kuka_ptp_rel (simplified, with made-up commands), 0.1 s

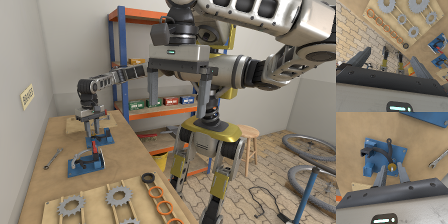R joints 31 72 -37 108 74 -90 -62, 381 -382 907, 0 0 -100, 100 -1 0, 30. L joints 115 26 -93 80 -69 101 -124, 476 111 1167, 0 0 -100, 0 -100 0, 110. Torso joints 447. Base. Camera 785 310 1283, -77 -54 -34, -59 81 4

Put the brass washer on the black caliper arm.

R: PTP_REL {A1 0.12, A2 0.07, A3 0.07, A4 0.09, A5 0.11, A6 -0.16, A7 0.02}
R: GRIP(36.9)
